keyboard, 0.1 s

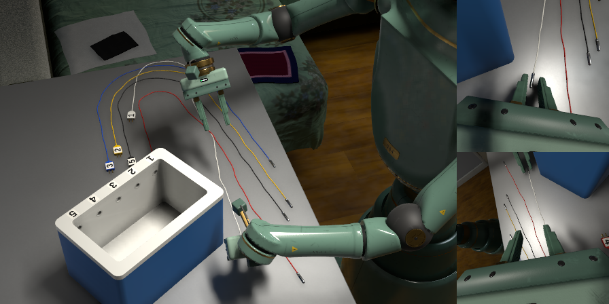R -27 1161 1254, 27 78 -56, -96 21 -18, 40. L 41 1286 980, -12 82 56, 98 0 21, 20. Camera 1302, 0 71 71, 100 0 0

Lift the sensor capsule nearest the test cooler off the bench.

L> d1 r1 x20
